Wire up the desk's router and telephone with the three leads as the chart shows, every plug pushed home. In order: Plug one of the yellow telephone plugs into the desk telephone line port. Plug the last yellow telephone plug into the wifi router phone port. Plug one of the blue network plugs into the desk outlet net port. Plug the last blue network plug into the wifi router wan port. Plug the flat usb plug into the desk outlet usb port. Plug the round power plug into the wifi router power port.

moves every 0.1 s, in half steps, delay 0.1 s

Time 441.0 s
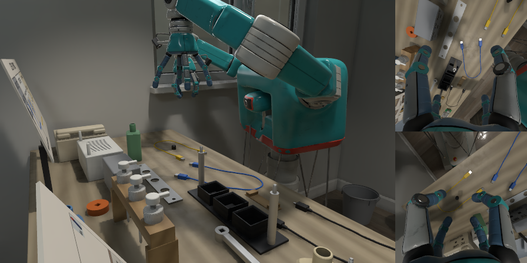C515 R491533496510599499424507435063t500457623i533500623m500533623r467500623e488481570 L492515432500600500479500598126t500573623i573500623m500427623r427500623e536494385

R488552463498550497500t500512500
R486556464497550495500t500502499i492500498m500492498r508500498 L501496502
R487560466497546495500t500503500i499500500m500499500r501500500
R487564466495546496500t500502500 L501498502
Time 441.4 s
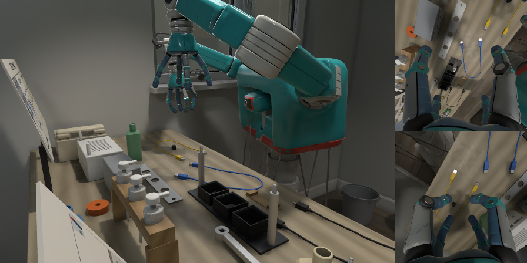C515 R488546488513599494406510467047t500467623i528500623m500528623r472500623e486487564 L492514432500600500479500598126t500573623i573500623m500427623r427500623e536494385

R488570468495542496500
R489574469495538496500
R489578474495532496500
R491576477496526498500e494538482
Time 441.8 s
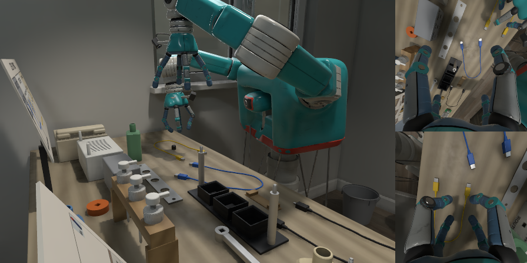C515 R485564480514598487401514500046t500470623i530500623m500530623r471500623e483498558 L492515433500600500479500598126t500573623i573500623m500427623r427500623e535494385

R495562484496520498500e496530486
R496542489496512498500
R498522497497506499500
R502504499
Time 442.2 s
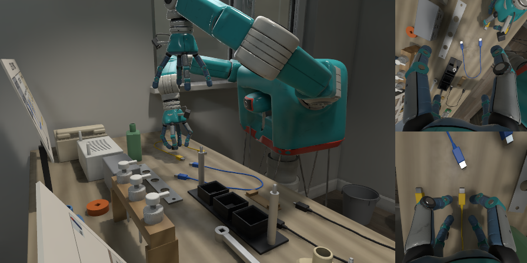C515 R484575477514598483402516510046t500470623i530500623m500530623r470500623e483503556 L492515433500600500479500598126t500573623i573500623m500427623r427500623e535495385

hold
hold
hold
hold
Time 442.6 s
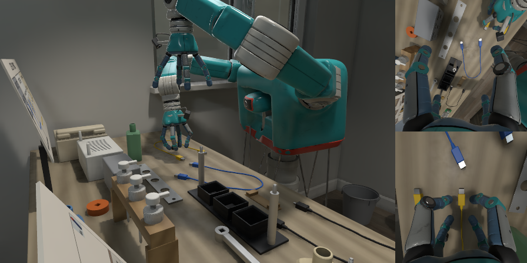C515 R484575477514598483402515510046t500470623i530500623m500530623r470500623e483503556 L492515433500600500479500598126t500573623i573500623m500427623r427500623e535495385

R503494501
hold
hold
hold
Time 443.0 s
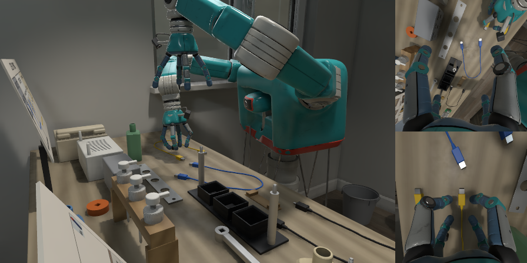C515 R484575477514598483402515510046t500470623i530500623m500530623r470500623e483503556 L492515433500600500479500598126t500573623i573500623m500427623r427500623e535495385

R501514502t500505500i495500500m500495500r505500500
R499532503
R499536503t500505500i494500500m500494500r506500500
R500532500t500505500i494500500m500494500r506500500
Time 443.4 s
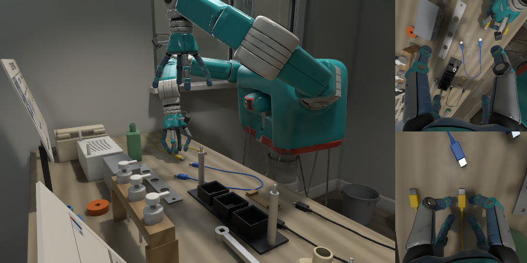C515 R484581478514598483402515510037t500475623i525500623m500525623r475500623e482507556 L492515433500600500479500598126t500573623i573500623m500427623r427500623e535495385

R500520500t500505500i494500500m500494500r506500500
R501512502t500505500i494500500m500494500r506500500
R503506501t500505500i494500500m500494500r506500500
R503506501t500505500i494500500m500495500r505500500
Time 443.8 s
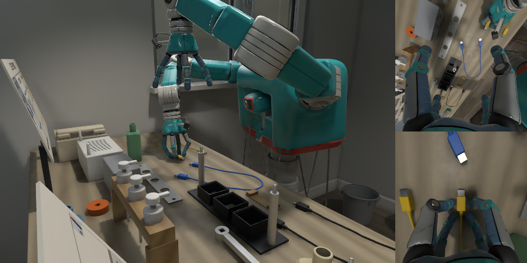C515 R483584478513598483402515510025t500480623i520500624m500518623r482500623e482509556 L492514433500600500479500598126t500573623i573500623m500427623r427500623e535495385

R503508501t500501500i499500499m500495500r505500500
Rm500495500r504500500
Rt500499499i500500499r504500500
Rm500497501r503500501
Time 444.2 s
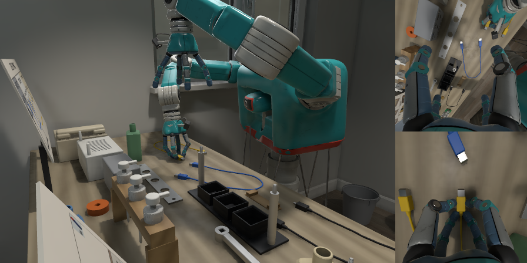C515 R483584478513598483402515510019t500481624i519500623m500513622r487500622e482509556 L492515433500600500479500598126t500573623i573500623m500427623r427500623e535495385

Rt500505498i495500498m500499499r501500499
Rt500508497i490500495m500494496r506500496
R504502500t500511495i485500493m500489493r511500493
R501478502500506500500t500510496
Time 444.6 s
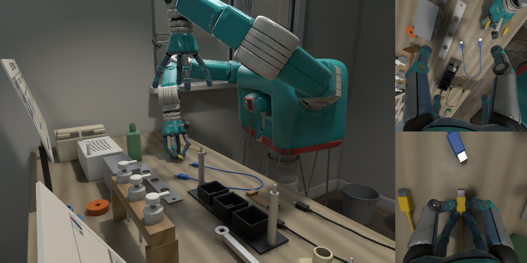C515 R483584478513598483402515510016t500482623i518500622m500511621r489500621e482509556 L492515433500600500479500598126t500573623i573500623m500427623r427500623e535495385

R495446507500514500500m500490495r510500495e502464515
R487422517500526500500t500508497i489500495m500492496r508500496e504444527
R478420526500536500500t500506498i491500497m500494498r506500498
R470440536500544500500
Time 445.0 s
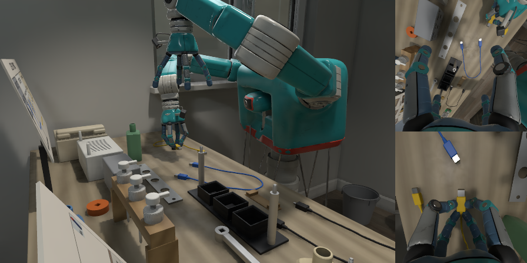C515 R481573480510598481404515525015t500483623i517500622m500511621r489500621e482502559 L492515433500600500479500598126t500573623i573500623m500427623r427500623e535494385

R461458541500550500500m500494497
R458472548499552498500t500507497m500493497
R457480549500552500500
R455486550500552500500e506476538
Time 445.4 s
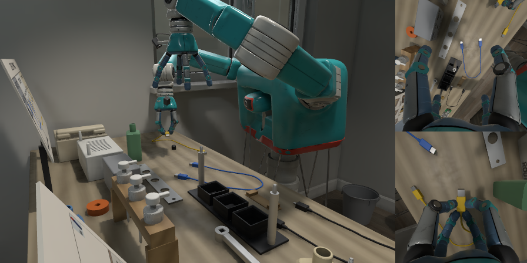C515 R472564490503598478420516558016t500482623i518500623m500512622r488500622e483494569 L492515433500600500479500598126t500573623i573500623m500427623r427500623e535494385

R456490547500552500500
R456492547500554500500
R452494549500554500500
R452496549500552500500
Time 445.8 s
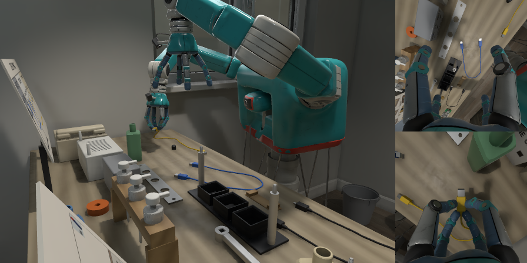C515 R460563502494598480455516588016t500482623i518500623m500511622r488500622e484490579 L492515433500600500479500598126t500573623i573500623m500427623r427500623e535494385

R449498548501552502500
R444502547501552502500e504496514
R438508545500550500500e501500506
R429514541500548500500e496510498
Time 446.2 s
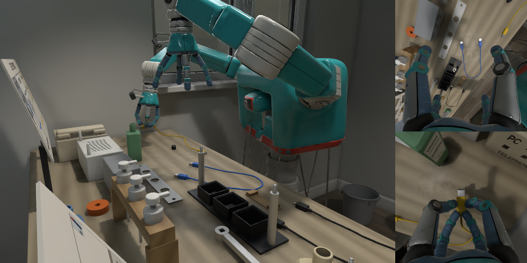C515 R449564511487598483487515598016t500482623i518500623m500511622r488500622e485489582 L492515433500600500479500598126t500573623i573500623m500427623r427500623e535494385

R423522535500542500500
R417536528500534500500
R415544517501524502500
R432536510501516502500t500508497i489500495m500492496r508500496
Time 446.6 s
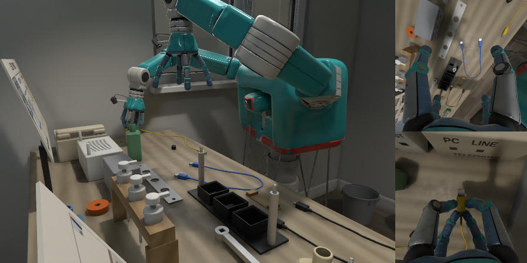C515 R431571518483598488517515598016t500482623i518500623m500511622r488500622e483494580 L492515433500600500479500598126t500573623i573500623m500427623r427500623e535494385

R452524505499510503500t500509496i488500494m500491495r509500495
R476510502t500508497i489500495m500492496r508500496
Rt500507497i490500496r507500497
Rm500493497
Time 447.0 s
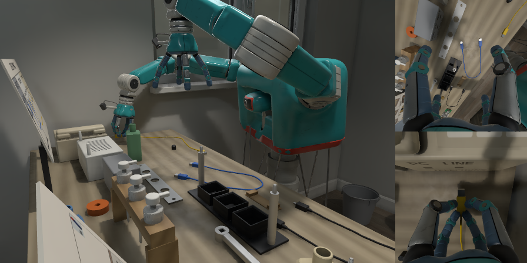C515 R421576519481598489522515596015t500483623i517500623m500511622r489500622e481503574 L492515433500600500479500598126t500573623i573500623m500427623r427500623e535494385

R503496501500500500500
hold
R499496498
R489498490
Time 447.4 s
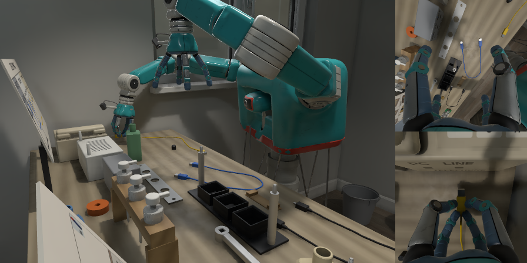C515 R421576519481598489522515596015t500483623i518500623m500511622r488500622e481503574 L492515433500600500479500598126t500573623i573500623m500427623r427500623e535494385

R481498483500498500500
R477498481
R478498483
R484496488
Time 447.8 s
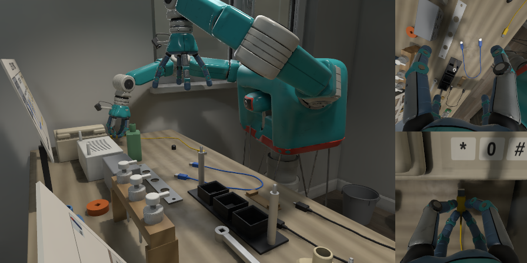C515 R417576515482598489522515596015t500483623i518500623m500511622r488500622e480506569 L492515433500600500479500598126t500573623i573500623m500427623r427500623e535494385

R489496493
R493496495
R494498497
hold
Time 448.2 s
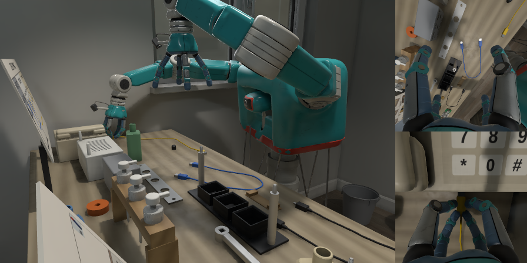C515 R414576514482598489522515596015t500483623i518500623m500511622r488500622e480509564 L492515433500600500479500598126t500573623i573500623m500427623r427500623e535494385

hold
hold
R496496498498500504500i491500496r506500497
R493494495497500506500t500506497m500494497
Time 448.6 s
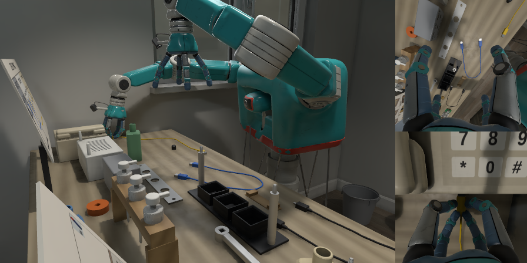C515 R414576513481597488521516596016t500483623i517500623m500512622r488500622e480510563 L492515433500600500479500598126t500573623i573500623m500427623r427500623e535494385

R493494495493500511500
R493492495490500515500t500507497
R493490495489500518500i490500496m500493496r507500496e499480526
R490488492489500518500e502482524
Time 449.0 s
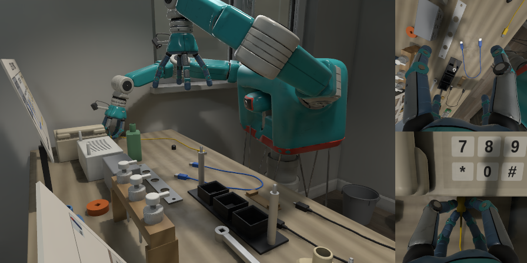C515 R413576513472595483520523595016t500483623i517500623m500512622r488500622e480507568 L492514433500600500479500598126t500573623i573500623m500427623r427500623e535494385

R488488491490500515500r507500497e502488515
R488488491492500510500m500493497
R489488493
hold
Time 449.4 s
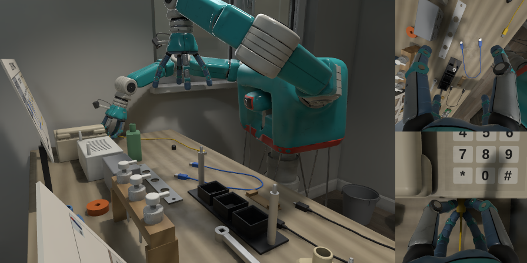C515 R411576512467592479518528594016t500483623i517500623m500512622r488500622e480506570 L492514433500600500479500598126t500573623i573500623m500427623r427500623e536494385

R492490493
hold
R496492498
R503494501
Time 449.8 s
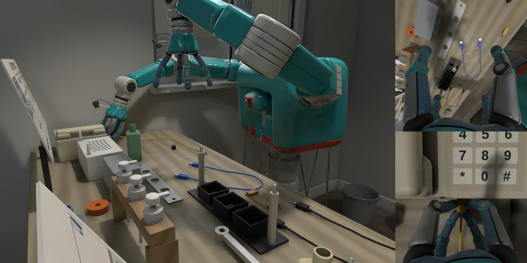C515 R411575512467592479518528594016t500483623i517500623m500513622r487500623e480506570 L492514433500600500479500598126t500573623i573500623m500427623r427500623e536494385

R505496501499500503500
R506496503
Rt500504499i494500498m500495498r505500498
Rt500503499
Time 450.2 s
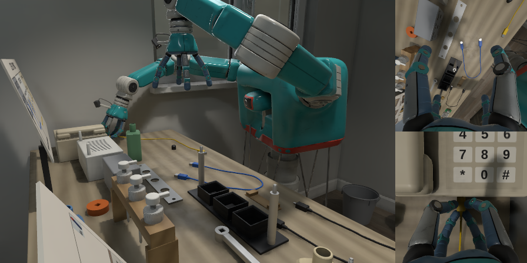C515 R412575512466591478518529594014t500484623i516500623m500512622r488500622e480505572 L492515433500600500479500598126t500573623i573500623m500427623r427500623e536494385

Rt500503499i494500497m500494497r506500497
R503498501
Rt500502499i495500498m500497499r504500498
R504496500t500501500i498500500m500499500r501500500
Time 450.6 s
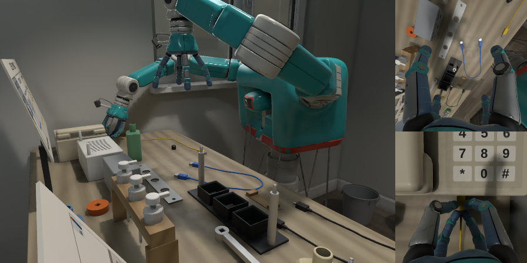C515 R412575512466591479518529594012t500485623i516500623m500510621r489500622e480504572 L492515433500600500479500598126t500573623i573500623m500427623r427500623e536494385

R505496501t500499500i501500500m500501500r499500500
R506494503t500497500i502500500m500503500r497500500
R506492503t500496500i504500500m500505500r495500500
R507486505t500494500i506500500m500509501r491500501
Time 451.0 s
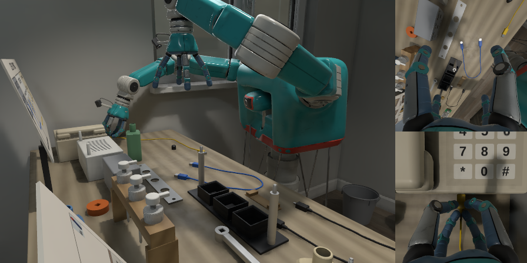C515 R413575513466592479518529594015t500483623i517500623m500511622r488500622e480504573 L492515433500600500479500598126t500573623i573500623m500427623r427500623e536494385

R513478506t500487500i513500500m500517501r483500501
R521462508502498499500t500486500i514500500m500518501r482500501
R528444509502496496500i511500500
R539422507503494494500e516448523
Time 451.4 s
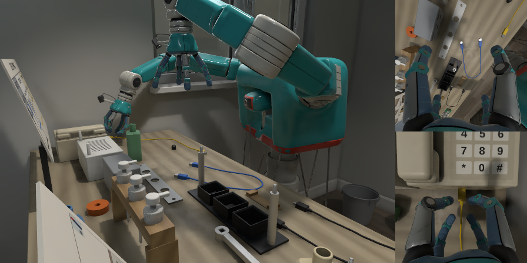C515 R416569514467592479517528595043t500470623i529500623m500527623r473500623e481500576 L492515433500600500479500598126t500573623i573500623m500427623r427500623e536494385

R548410502505490493500e521440520
R554410482505486493500
R555418459505484493500
R553436439507482492500
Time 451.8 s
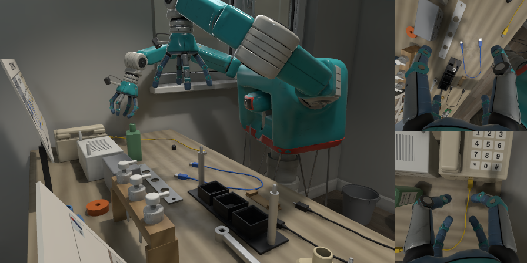C515 R428549511474594480509523597051t500467623i533500623m500532623r468500623e486486578 L492514433500600500479500598126t500573623i573500623m500427623r427500623e535494385

R549450421507480492500
R547464410508480493500
R544476405506482494500e508498414
R541498404506484494500e511508408
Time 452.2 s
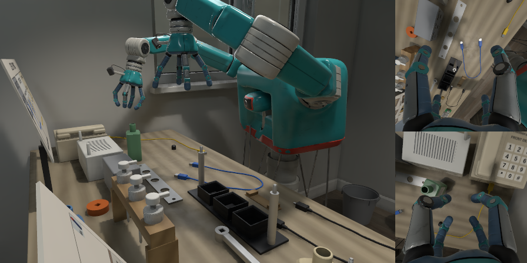C515 R437541494481596481497519598051t500467623i533500623m500532623r468500623e486484568 L492515433500600500479500598126t500573623i573500623m500427623r427500623e535494385

R537516409506488494500
R528520428504492495500
R518516452503496498500
R509508476502498499500
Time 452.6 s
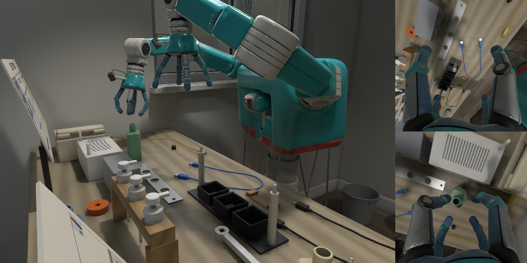C515 R445545476487598484490515598051t500467623i533500623m500532623r468500623e489489546 L492515433500600500479500598126t500573623i573500623m500427623r427500623e535494385

hold
hold
hold
R504512502t500503500i496500500m500496500r504500500
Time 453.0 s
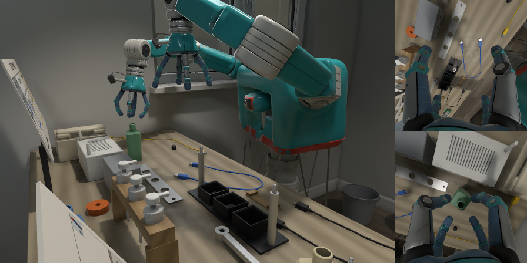C515 R445545475487598484489514598051t500467623i533500623m500532623r468500623e490490545 L492515433500600500479500598126t500573623i573500623m500427623r427500623e535494385

R505528504t500504500i495500500r505500500
R503536505i495500500m500496500
R501534502t500504500i495500500m500496500r505500500
R503528501t500504500i495500500m500496500r505500500
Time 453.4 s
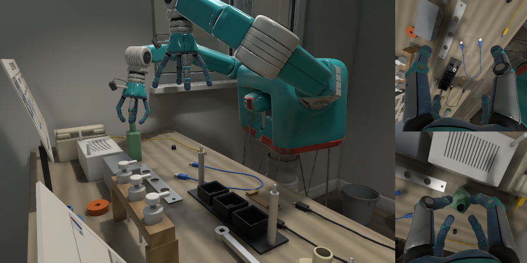C515 R445552475487598484489515598044t500471623i528500623m500529623r472500623e488492546 L492515433500600500479500598126t500573623i573500623m500427623r427500623e535494385

R503518501t500504500i495500500m500496500r505500500
R501510502t500504500i495500500m500496500r505500500
R500504500t500504500i495500500m500496500r505500500
R502500499t500504500i495500500m500496500r505500500
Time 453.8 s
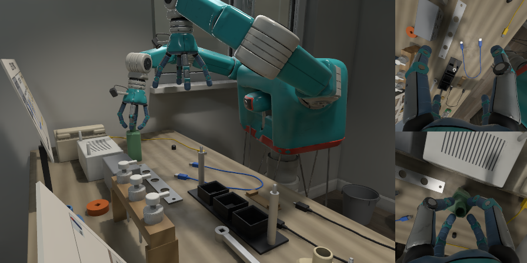C515 R445556476487598484489515598035t500476623i523500623m500524623r477500623e487494547 L492515433500600500479500598126t500573623i573500623m500427623r427500623e535494385

Rt500504500i495500500m500496500r505500500
Rt500504500i495500500m500496500r505500500
Rt500504500i495500500m500496500r505500500
Rt500504500i494500500m500496500r505500500
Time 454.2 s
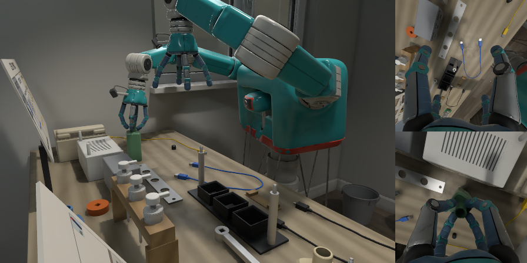C515 R445557475487598484489515598025t500481623i517500623m500519623r483500623e487495547 L492515433500600500479500598126t500573623i573500623m500427623r427500623e535494385

Rt500504500i494500500m500496500r505500500
R501494502t500504500i499500499m500495500r500500499 L502498503500498500500t500496500i496500500m500504500r504500500
R499484505t500499500r500500499 L503504510500484500500t500488500i488500500m500512500r512500500e508488498
R496474509m500495500 L505514520501468502500t500488500i488500500m500512500r512500500e515472498
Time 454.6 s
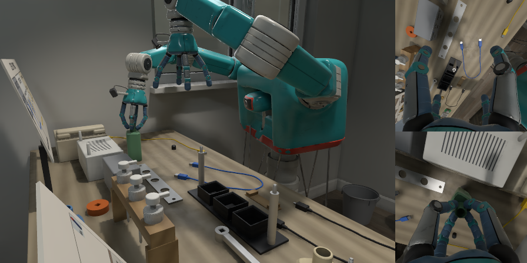C515 R445556476487598484489514598019t500484623i516500624m500516623r484500624e487494547 L492515433500600500477500597126t500571623i571500623m500429623r429500623e535494385

R497468511t500503499i494500498m500497499r505500499 L508520530502452503500t500490500i489500500m500511500r511500500e519462501
R494470513t500507497i489500496m500493496r510500496 L511526535502442503500t500493500i489500500m500511500r511500500e515464505
R484480528t500511496i485500493m500488493r515500493 L512528540500438504500t500495500i489500500m500511500r511500500
R474492543i485500492m500487492r515500492e494492529 L510530541499438503500t500495500i489500500m500511500r511500500
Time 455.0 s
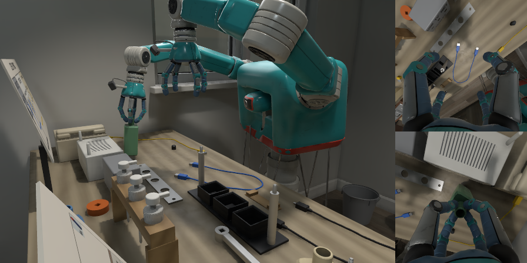C515 R443550478487598484489515598017t500484623i514500623m500514623r485500623e488492548 L494520440498600500442499582100t500557624i556500624m500444624r444500624e539487385

R469496550t500509496 L507530544499438503500t500495500i489500500m500511500r511500500
R469494550i485500493m500488494 L511530547500438504500t500493500i489500500m500511500r511500500
R467498551m500489494r514500493 L513530546500438504500t500492500i489500500m500511500r511500500
R467498551 L511530547498438504500t500491500i488500500m500512500r512500500
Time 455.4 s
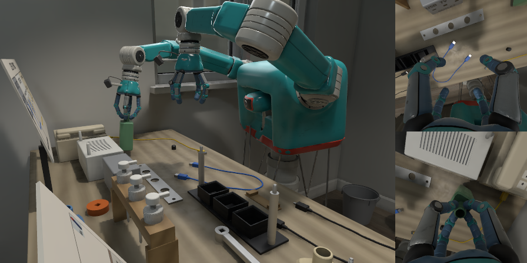C515 R435550491487598484489515598016t500484623i514500623m500513622r485500623e485492557 L495529451495600498409496541078t500549624i542500624m500458624r458500624e535486390

R469500550 L509530548498436504500t500491500i488500500m500512500r512500500
R471500549 L510530550498436504500t500491500i494500500m500506500r506500500
R477498539 L512530549498438504500t500488500i494500500m500506500r506500500e476488542
R484498528 L512532549498438504500t500493499i498500499m500502499r502500499e476486546
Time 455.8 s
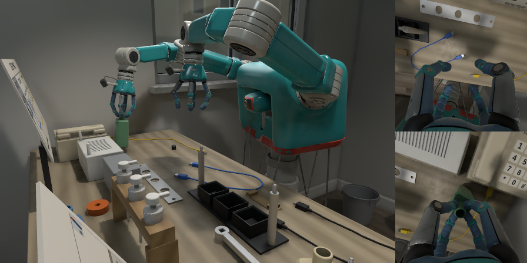C515 R429551501487598484489515598016t500484623i514500623m500513622r485500623e484493563 L497536461494600493400494495057t500538624i532500624m500468624r468500624e529484398

R486498524 L510532550497438502500i491500498m500509498r509500498
R489498520 L510532550497438502500t500496500i499500500m500501500r501500500
R494496513 L510534550497438502500t500497499i497500499m500503499r503500499
Rt500509495i485501492m500490495r514501493 L510538550496436500500t500493499i494500498m500506498r506500498
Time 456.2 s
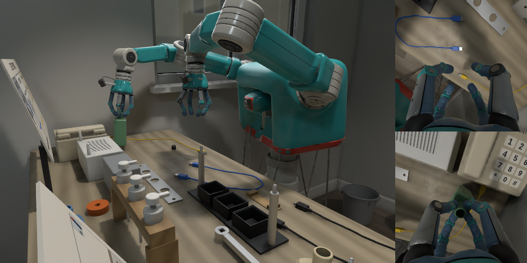C515 R426551505487598484489515598016t500484623i514500623m500513622r485500623e483494565 L499543471497599489411492456047t500533623i528500623m500472623r472500623e525482407

L510540550496438500500t500499500i501500500m500499500r499500500
L510544550494438501500t500499501i503500501m500497501r497500501
L509550548493440500500
Ri485501492r514501493 L509558548495442499500
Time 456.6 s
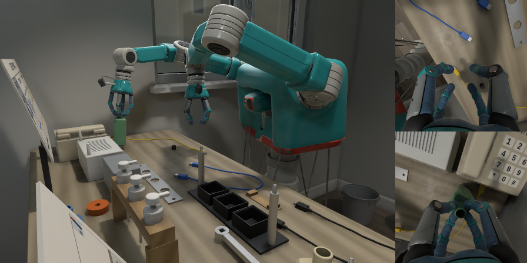C515 R426551505487598484489515598016t500485623i514500623m500514622r485500623e483494565 L501555483504599484445488417045t500530623i528500623m500472623r472500623e517485423

Rt500509496i485501492r514501493 L511574547495446499500
Ri485501492r514501493 L511584542495452499500
Ri484502492r514502493 L507572533495464499500
Ri484502492r514502493 L505550520497478499500
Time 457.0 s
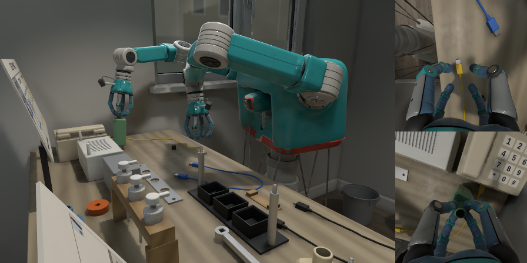C515 R426551505487598484489515598016t500485623i514500623m500514622r485500623e483494565 L503570491511598482475485404046t500530623i529500623m500471623r471500623e513491433

Ri484502492r514502493 L503524510500490500500
Ri484502492r514502493 L502504503500496500500
Ri484502492r514502493
Ri484502492m500490496r514502493
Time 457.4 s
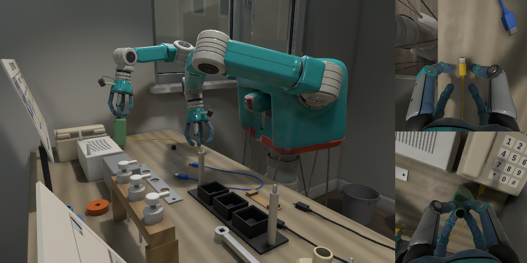C515 R426551505487598484489515598016t500485623i514500623m500514622r485500623e483494565 L503575493513598482483485403046t500530623i529500623m500471623r471500623e512496437

Ri484502492r514502493
Ri484502491r514502493
Ri484502491r514502493
Ri484502491r514502493 L503494501
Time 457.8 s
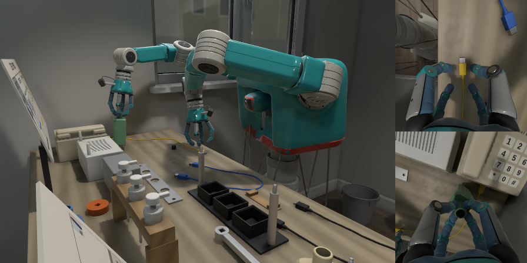C515 R426551505487598484489515598016t500485623i514500623m500514623r485500623e483494565 L503575493513598482482485403046t500530623i529500623m500471623r471500623e512496437

Ri484502491r514503493
Ri484503491r515503493 L502496499
Ri484503491r515503493 L502498499
Ri484503491r515503493
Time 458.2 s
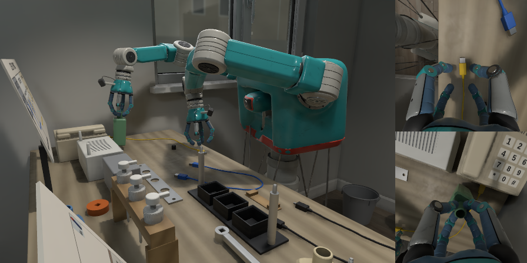C515 R426551505487598484489515598016t500485623i514500623m500514623r485500623e483494565 L503574493513598482482485403046t500530623i529500623m500471623r471500623e512495437

Ri484503491r515503492 L501506497t500495500i495500500m500505500r505500500
Ri484503491m499490495r515503492 L498518497500502500500
Ri484503491r515503492 L497528495t500494500r505500500
Ri484503491r515503492 L499530498500502500500t500494500i495500500m500505500r505500500
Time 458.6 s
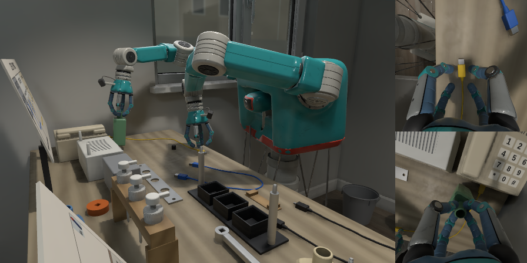C515 R426551505487598484489515598016t500485623i514500623m500514623r485500623e483494565 L503578492513598482482485403038t500526623i526500623m500474623r474500623e512497437

Ri484503491r515503492 L500526500t500495500i495500500m500505500r505500500
Ri484503491r515503492 L502516499t500495500i495500500m500505500r505500500
Ri484503491r515503492 L502508499t500495500i495500500m500505500r505500500
Rt500508496i484503491m499489494r515503492 L503508498t500495500i495500500m500504501r504500501
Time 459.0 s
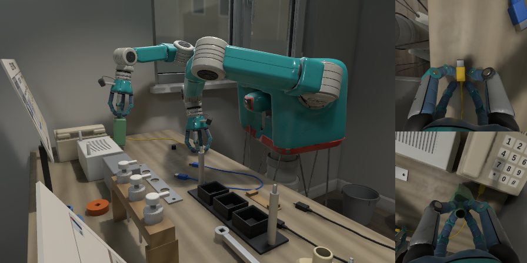C515 R426551505487598484489515598016t500485623i514500623m500514623r485500623e483494565 L502582492512598482481485403027t500520623i521500623m500480623r480500622e511500437

Ri484503491m499489494r515503492 L503508498t500498500i499500500m500503501r503500501
Ri484503491m499490495r515503492 L503510498t500500499m500503501r503500501
Ri484503491m499490495r515503492 Lm500503501r503500501
Ri484503491m499490495r515503492 Lm500503501r503500501
